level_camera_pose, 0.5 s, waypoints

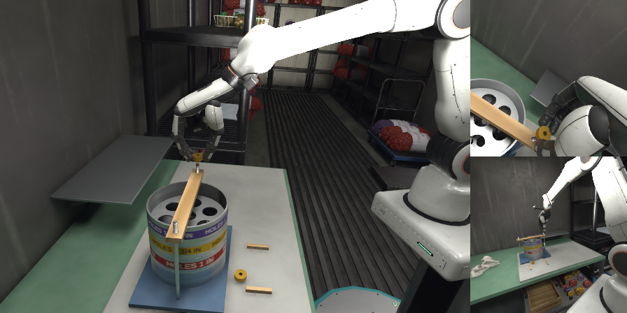R -78 309 661, -1 100 0, -100 -1 5, 19, tips 22 43 177, 34 85 177, 9 82 178, -14 61 79, -31 59 72. Base. Camera 571, 3 43 90, 100 -6 0
R480577415499600500400499505019t500500500i500500500m500500500r500500500l500500500 B500500500

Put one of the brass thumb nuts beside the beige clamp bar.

R480579415499600500400499506004t501519495i499491497m499491496l501500500
